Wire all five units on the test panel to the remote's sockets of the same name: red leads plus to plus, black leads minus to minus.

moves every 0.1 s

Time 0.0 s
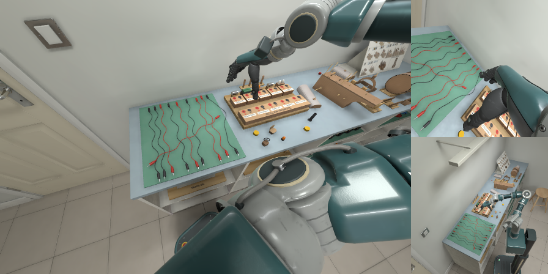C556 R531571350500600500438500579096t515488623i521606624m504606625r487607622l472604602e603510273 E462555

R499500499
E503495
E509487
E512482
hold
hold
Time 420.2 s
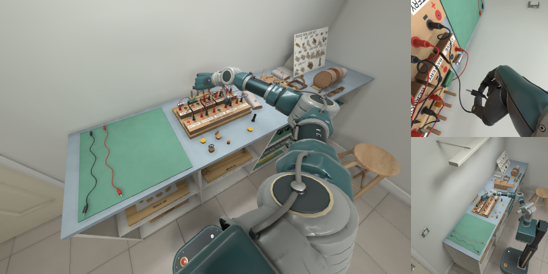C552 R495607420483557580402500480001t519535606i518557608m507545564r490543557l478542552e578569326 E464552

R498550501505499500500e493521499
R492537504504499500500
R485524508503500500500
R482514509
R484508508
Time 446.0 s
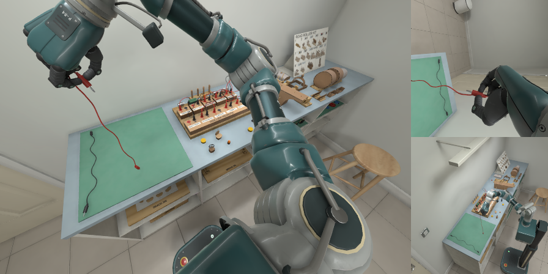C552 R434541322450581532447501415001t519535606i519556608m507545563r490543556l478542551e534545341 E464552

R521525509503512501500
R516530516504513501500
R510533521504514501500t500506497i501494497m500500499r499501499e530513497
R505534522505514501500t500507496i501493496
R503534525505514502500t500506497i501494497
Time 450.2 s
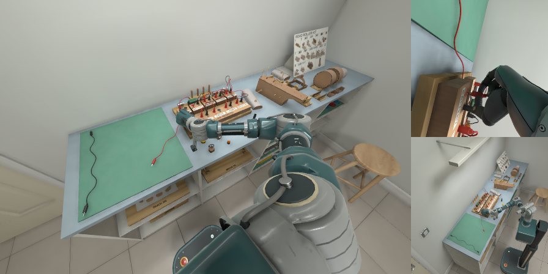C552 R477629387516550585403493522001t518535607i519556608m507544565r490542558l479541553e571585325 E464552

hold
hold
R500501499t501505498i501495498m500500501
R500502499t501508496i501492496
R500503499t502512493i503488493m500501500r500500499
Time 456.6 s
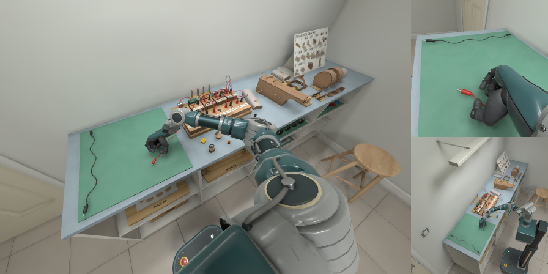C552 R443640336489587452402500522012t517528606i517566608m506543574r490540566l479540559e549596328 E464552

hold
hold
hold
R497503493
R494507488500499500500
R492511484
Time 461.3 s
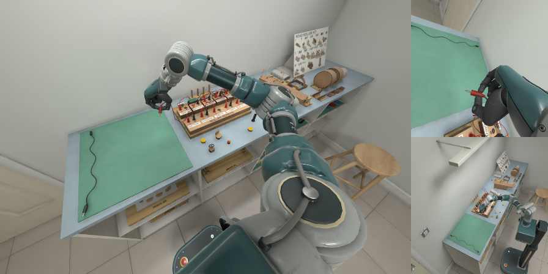C552 R457588358501600507402499519001t518535606i519556608m506545563r490543556l478542551e556569337 E464552

R519458529514500497500m500500501r500500501l501500501
R520461531514500497500
R521464533515500497500i500496497m500500502
R522466534515500497500
R523468535514500496500
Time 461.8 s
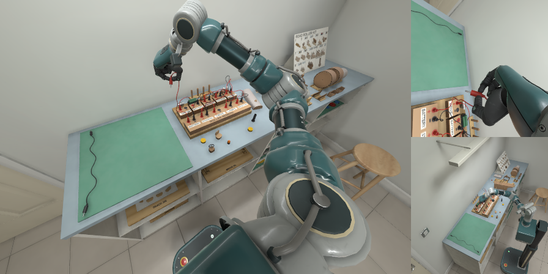C552 R469568378506594533402500519001t518534607i519556608m506545565r490543557l479542552e559560337 E464552

R523470537514500497500
R523475540515500497500
R524482542515500497500i501496498r500500501
R523490543515500497500
R522500545515500497500t501505497i501495497m500500499r499500500
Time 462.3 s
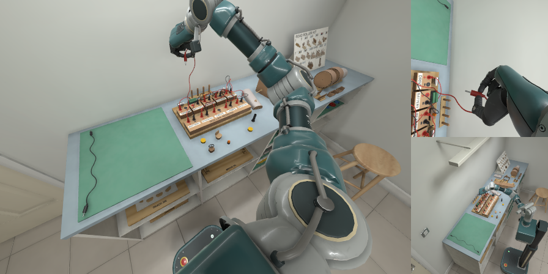C552 R482558402511582556402500519001t518534607i519556608m506545565r490542558l479541552e561556336 E464552

R519516540515500497500t501506497i501494497r499500499e514508494
R515534531514500497500t501507497l500500499e518511492
R510546519513500498500t501508496i501493496m500500499r500501499e520516490
R504553508510499499500i501492496r500501499e517520490
R501556501508499499500t501508496e515520490
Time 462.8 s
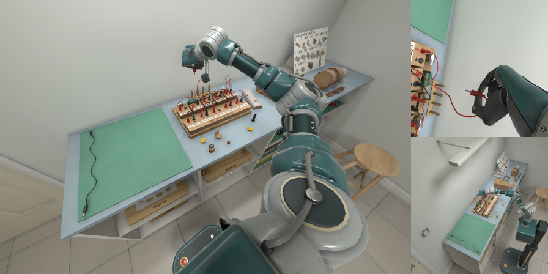C552 R488579415514567573402500518000t519535606i519556608m506545563r490543556l478541551e569563332 E464552

R500557500508500499500t500506497i501495497r500500499
R500557499508500499500t500504498i500497498
R500557499507500498500m500500501r500500501l500500501
R501555500507500498500i501496498
R500553500507500499500r500499501
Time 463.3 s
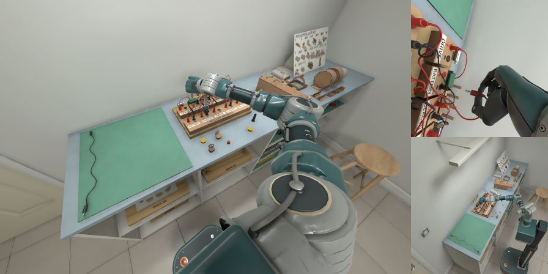C552 R489609417516556581402501519001t518535606i519557608m506545564r490543557l478542552e573574328 E464552

R496545501506500499500
R489532506
R483520509502500500500
R482512510
R487506507
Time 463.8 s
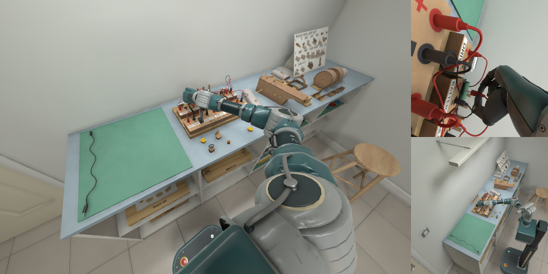C552 R482623421516553584402500519001t518535606i519557608m506545564r490542557l478541552e565584329 E464552

hold
R499499499
hold
hold
R500504500500500503500
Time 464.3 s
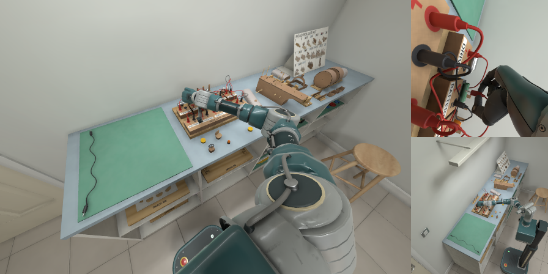C552 R481623422516553584402500519001t518535606i519557608m506545564r490542557l478541552e563585329 E464552

R501509500500500506500
R501509500500499505500
R501506499
R500504499500500500500
R500504498
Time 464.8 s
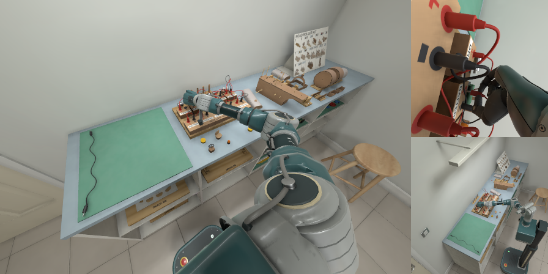C552 R482628422512554583402495518001t518535606i519557608m506545564r490542557l478541552e563587328 E464552

R500502498
R500501498
hold
hold
R499501498t501504498i501495497m500500501r500500501l501499501
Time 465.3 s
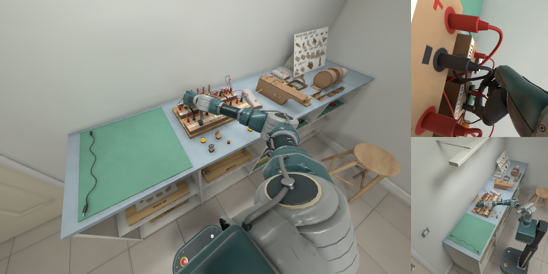C552 R482628422513554583402495518001t518535606i519557608m506545564r490542557l478541552e563588328 E464552

R499502498t502508496i502491495m500500502
R500503498t502514493i502486492m500500501
R500504497t503518490i503483489m500500499r500501499l500501499
Rt503520488i503480486m500500498r500501498
R501505498t504522486i504478484
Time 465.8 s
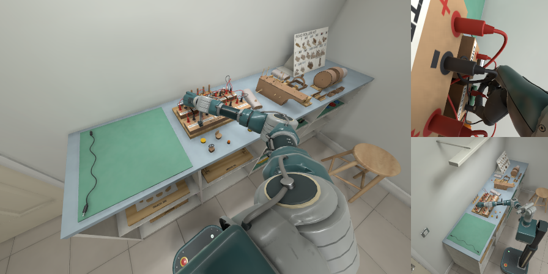C552 R482630422513554583402495518000t518535606i519556608m506545564r490543557l478541552e563589328 E464552

R501503499t504523485i505478483l500500499
R501504499m500501499r500500499
R501505499
R502506498
R502507497
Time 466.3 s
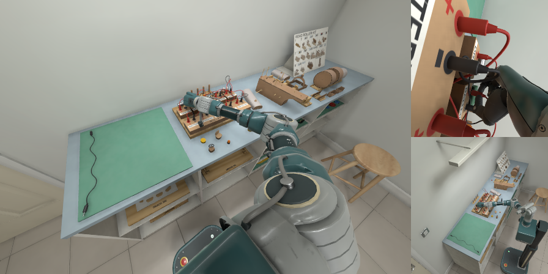C552 R482630422512553584402494518000t518536606i518556608m506546563r490543556l478541551e563589328 E464552

R502508496
R501508497
R500509498
R500510498
R500510499
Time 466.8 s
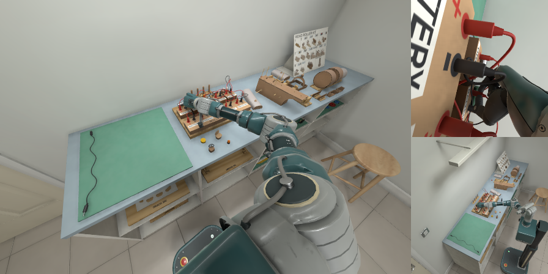C552 R482632422512553584402494518000t517536606i518556609m506546563r490543556l478541551e562590328 E464552

R501508500
R502509499
R503510499
R503511498
hold
R501510498
R500506499
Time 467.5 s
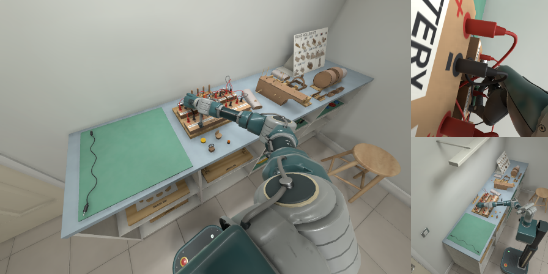C552 R482632423512553584402494518000t517536606i518557609m506546563r490543556l478541551e562590328 E464552

R500501499
R500500499
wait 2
R500501499t502512493i503487492
Rt499500500i500499500
Rt500499500i500501500
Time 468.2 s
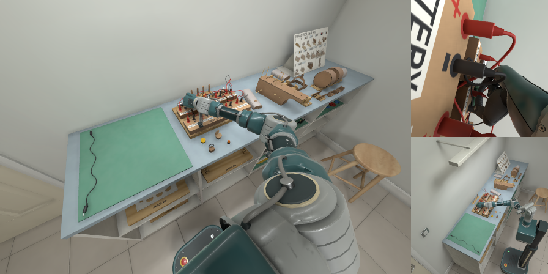C552 R481632422513554583402495518001t516535606i518557609m506545563r490543556l478541551e562590328 E464552

R500499498t500498500i500502500
R500491495t501498500i500502500
R500482492t501497501i500503500
R499475486t500493501i499508499m500499504r500499502l500500502
R496471481499500500500t500495500m500498507r500498506l500499503e511484502
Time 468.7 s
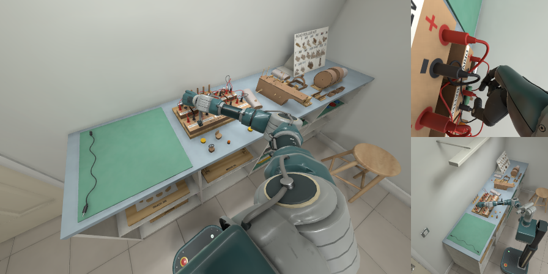C552 R481624417513554583402495518010t517529607i518564608m506545565r490542557l478541552e565587327 E464552

R492464477496499500500m500498507r500500505l501498506
R487460472492498500500m500500506r500499503
R478469464488498500500m500500504r500500502l500500503
R470481459486497499500m500500503r500500502l500500502
R466492456485497499500r500500502
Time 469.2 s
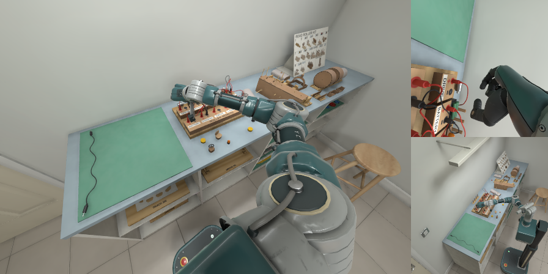C552 R470610400510568572401498515012t517528606i517566608m506543574r490541563l478540558e566578331 E464552

R466496455485497500500r500500502l501500501
R467497455486497500500l501500501
R467497455486497500500r500500502
R467499455486498499500r500499501
R467498455486498499500r500499501
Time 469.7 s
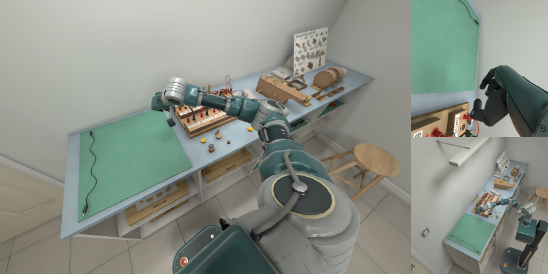C552 R452610375507585552401502510012t517528606i517567608m506543574r490541566l479539559e554580334 E464552

R466498455486497500500e471501506
R466498456486497500500
R467499456486497500500
R467500456486497500500
R467499456486498500500
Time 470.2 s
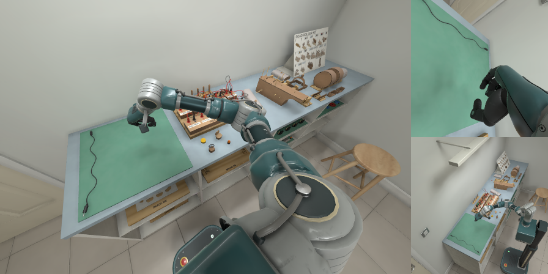C552 R434610351505596529400504504012t517528606i517567608m506543574r490540566l479539559e537582336 E464552

R467499455486498499500
R467499455486497500500
R466499456486497500500
R467499456487497500500
R466499455487497500500
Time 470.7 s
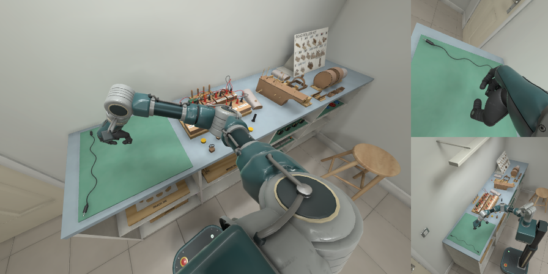C552 R416610326505600504400505498012t517528606i517567608m506543574r490540566l479539559e517585334 E464552

R467500456486497500500e465503490
R467500456486497500500
R467500456486498500500
R467503456486498500500
R467510457485497500500
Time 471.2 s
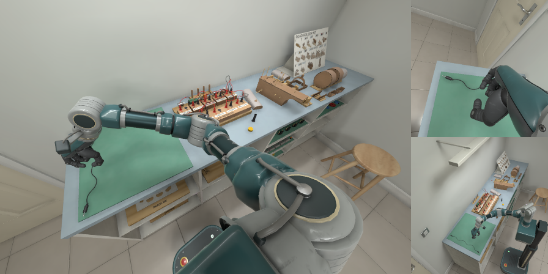C552 R399611302506597478400504491012t517528606i517567608m506543574r490540566l479539559e499588326 E464552

R469519460484497500500
R475532468484497500500
R482543477485497501500
R488549484486497501500
R491548489488498500500
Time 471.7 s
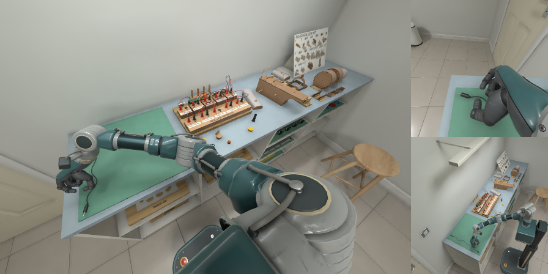C552 R388631288509587451401501484012t517528606i517567608m506543574r490540566l479539559e489599313 E464552

R495539493492499500500e495509487
R498527496496499501500e498501497
R500513499499500501500
R500504500
R500500499
hold
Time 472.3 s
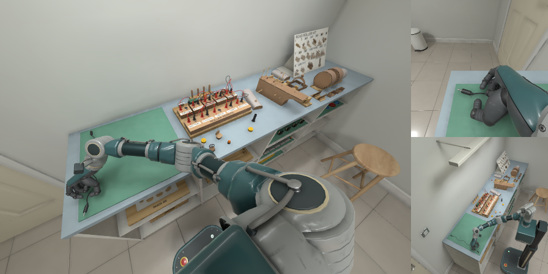C552 R387641287509584447401500483012t517528606i517567608m506543574r490540566l479539559e487602310 E464552

hold
hold
R501500499
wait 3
R500504493
R499508487500499500500e498500498
R499510482e497497500
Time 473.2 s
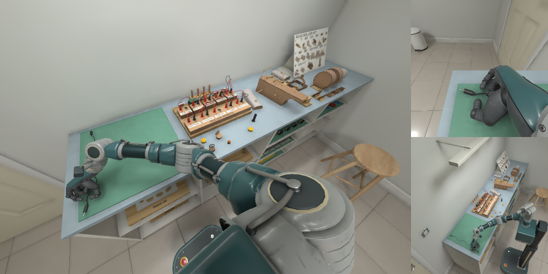C552 R387643284509584447401500483012t517528606i517567608m506543574r490540566l479539559e487602309 E464552

R498511482500499500500e496496500
R499512486e497498499
R500511492e497500498
R500510496e498500499
R500509497e498499499
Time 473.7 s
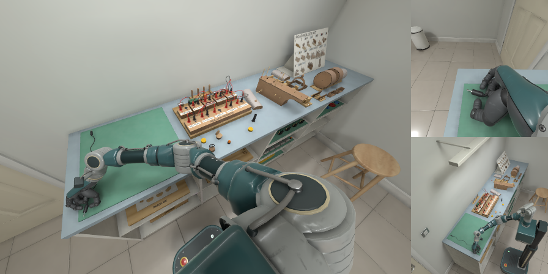C552 R386648279510584446402500482012t518528606i517566607m506543574r490540566l479539559e486601309 E464552

R501508498
hold
Rt499500501
Ri500500501l500499501
Rt499502501i500498501
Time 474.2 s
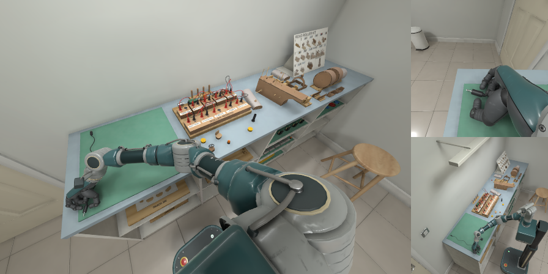C552 R385649279509584447402499482011t518528606i518566607m506543574r490540566l479539560e485600310 E464552

Rt499504501i500496501
hold
Rt499504500i500495500l500501500
hold
Ri501496500
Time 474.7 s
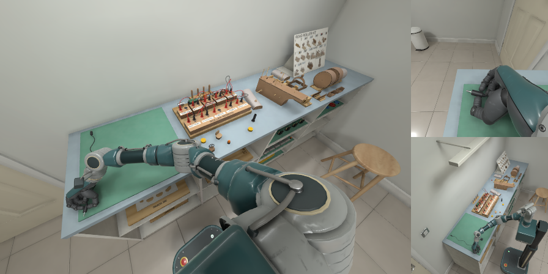C552 R385649279509584447402499482005t519532606i518561607m506543574r490540566l479539560e485601310 E464552

Rt499502501i501496501
Ri500496501
Rt499503501i500496501
Rt499501500i499500500
Rt499502499i500497499r500500499l500500499
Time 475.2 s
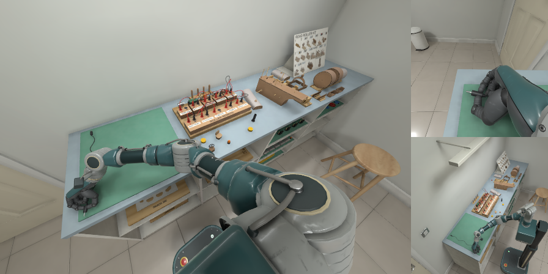C552 R385649279509584447402499482002t519534606i518558607m506543574r490540566l479539560e485600310 E464552

Rt499505497i501494497m500500497r500500497l500500497
Rt499508497i501492497l501500497
Rm500500497r500500497
R503507499i501493497m500500497r500500497l501501498
Rm500500497r500500497l501500498
Rm500500497r500500497l500500498
R503506499
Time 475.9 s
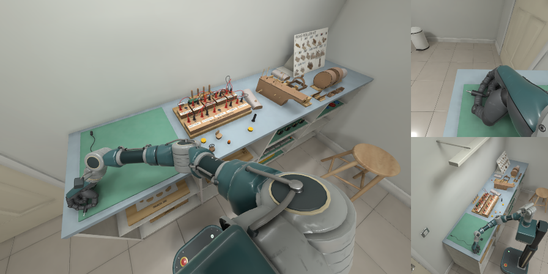C552 R385649279509584447402499482000t519535606i519556607m507543568r490540561l479540555e485600310 E464552

R503503499m500500497r500501497l500500498
R503499499
R502492498t500508497m500500497r500501498l500501498
R502482497502499500500
R502465495507497503500t500506498i501494498m500501498r500501498l500501499
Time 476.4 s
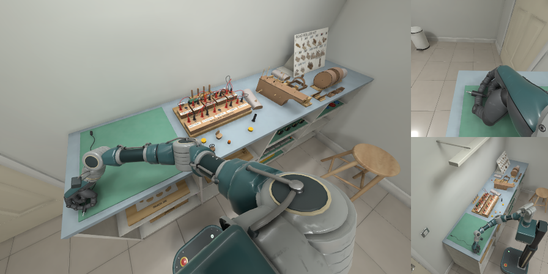C552 R386645278510585448402500482000t518535606i519556608m507543564r490541558l479541552e487599311 E464552

R502451493512496506500t500505498i501495498l500501499
R502444492515495507500t500504498i501496498m500501500r499502499e500469521
R503445492516494507500t500505497i501495497e497465519
R503445491515494507500t501506497i501494497
R503445491515495507500t501507497
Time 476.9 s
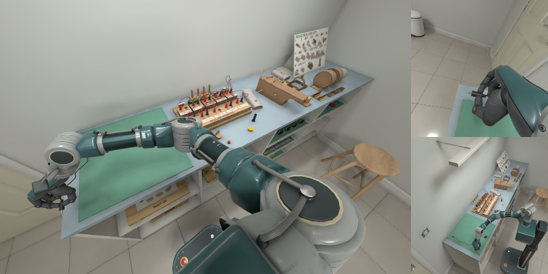C552 R387617275502596472404494472001t518534606i519556608m507545563r490543556l478542551e486583321 E464552

R504446492515495507500t501508496i502493496
R504446492515494507500i502492496m500500499
R504446492515494506500
R504447492515495506500e493459503
R502448496515495507500
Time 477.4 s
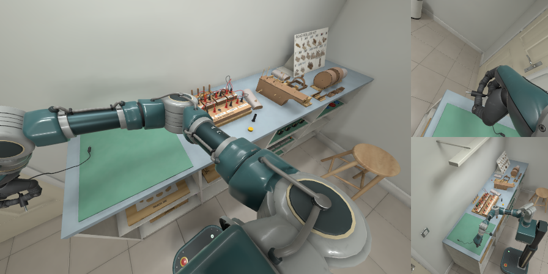C552 R389588273491600500408491461001t518534607i520556608m507545562r490543556l478542551e483563324 E464552

R500449501515494507500t500506497i500495497
R497455510515494507500t500504498i499497498m500500501
R493462518515495507500r500500501
R488470528515495507500m500500502r500499501l501500501
R484478536516494507500
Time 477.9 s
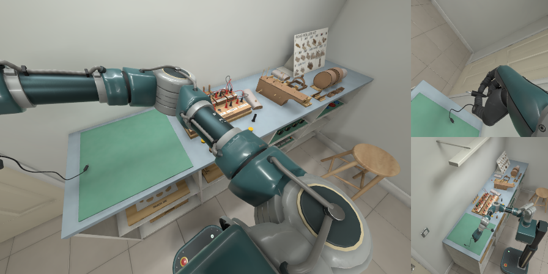C552 R385565282476594525414492449001t518534607i518556608m507545564r490543557l478542551e482547324 E464552

R481484542515495507500i501496498
R480487544515495507500t500505497i501495497e506493503
R480488545515495507500t500506497i501494497m500500499r500501499e504494502
R481488545515495507500i501493497l500500499e502496501
R480489545514495507500t501507496i502493496e500499500
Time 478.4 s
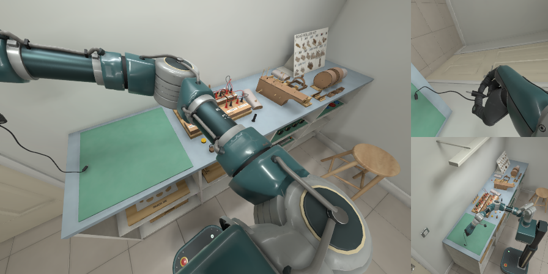C552 R374557307462580547421498439001t518535606i519556608m507545564r490543557l479541552e483543325 E464552

R481490542513495507500t501508496i502492496r500500499
R489493525509497505500
R497497508m500500499
Rt500507496i500493496
Rt500505498i499496498
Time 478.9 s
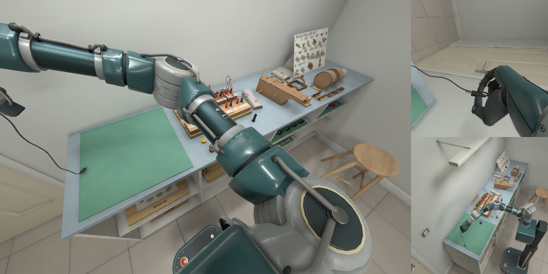C552 R368554319455571554423500436001t518534606i520556608m507545563r490543556l478541551e483544325 E464552

R500500498t500504498m500500501
Ri501497498r500500501l500500501
Rm500500502
R500501497
hold
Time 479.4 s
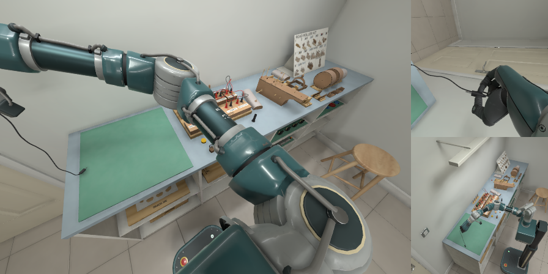C552 R368555319455570555423500436001t518534606i519556608m507545564r490543557l478541552e483544325 E464552

R500500498
hold
hold
hold
hold
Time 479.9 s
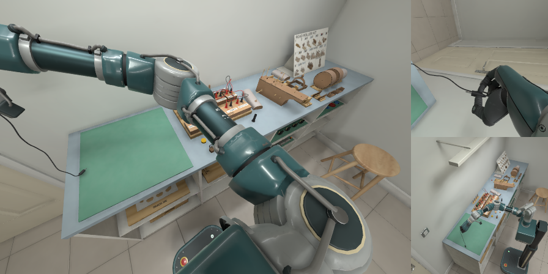C552 R368555319455571555423500436001t518534606i519556608m507545565r490543557l478541552e483544325 E464552

hold
hold
hold
hold
hold
